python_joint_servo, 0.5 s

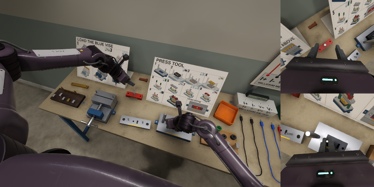R joints 19 26 -47 94 -36 -53 -123, 495 -38 924, 41 23 -88, 50 -87 0, 7. L joints 87 56 -112 86 -33 5 -98, 613 254 1043, 42 -35 -84, -64 -77 0, 57. Torso joints 915. Base. Camera 127 25 1618, 57 19 -80, 32 -95 0
right.servo_j([0.327, 0.451, -0.816, 1.635, -0.628, -0.925, -2.141])
right.gripper.move(0.007)
left.servo_j([1.527, 0.977, -1.956, 1.509, -0.574, 0.088, -1.704])
left.gripper.move(0.057)
torso.move(0.915)
base.move(0.000, 0.000, 0.000)

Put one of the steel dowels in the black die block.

right.servo_j([0.331, 0.453, -0.844, 1.606, -0.584, -0.898, -2.161])
right.gripper.move(0.000)
left.servo_j([1.527, 0.976, -1.957, 1.508, -0.574, 0.089, -1.704])
